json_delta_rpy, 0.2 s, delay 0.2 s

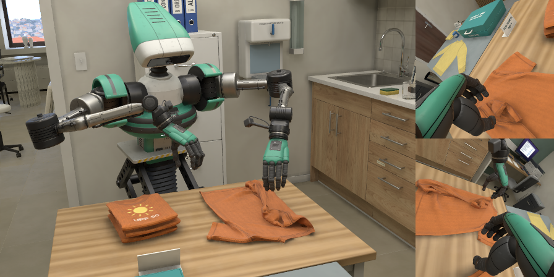R 412 -86 182, 0 1 -100, 74 67 0, 46, tips 15 16 124, 21 77 125, 4 78 125, -13 78 122, -28 80 109. L 588 108 123, -1 0 -100, -66 75 1, 40, tips 15 -19 124, 21 -74 125, 4 -74 125, -13 -74 121, -27 -77 109. Base. Camera 1564 -676 641, -83 48 -28, 51 86 -4

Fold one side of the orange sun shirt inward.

{"right": {"position": {"x": 14.3, "y": -21.7, "z": -0.8}, "rotation": {"roll": 0.3, "pitch": 0.1, "yaw": 0.4}}, "left": {"position": {"x": 4.9, "y": -0.7, "z": -9.2}, "rotation": {"roll": -0.1, "pitch": -0.5, "yaw": 6.9}, "grip": 0.42}}
